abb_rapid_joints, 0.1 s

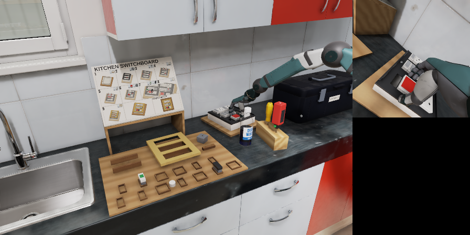R joints 76 62 65 13 10, 265 -718 80, 11 -2 -99, 11 -99 4, 58, tips 15 9 124, 21 81 126, 4 83 125. Torso joints 698. Base. Camera 1047 265 652, -35 -84 -42, -91 41 -6
MoveAbsJ [75.7,62.2,65.1,13.2,9.8], vmax, fine, tool0;
g_MoveTo 58.3;
Set_thumb [15.1,8.9,124.2];
Set_index [21.5,81.1,125.7];
Set_middle [3.6,83.1,125.0];
Set_torso [698.1];
Set_base [0.0,0.0,0.0];

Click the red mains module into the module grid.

MoveAbsJ [75.5,60.1,65.7,15.7,9.9], vmax, fine, tool0;
g_MoveTo 58.4;
Set_thumb [15.1,11.3,124.2];
Set_index [21.5,81.6,125.2];
Set_middle [4.1,89.0,125.7];
Set_base [-0.1,0.0,0.0];
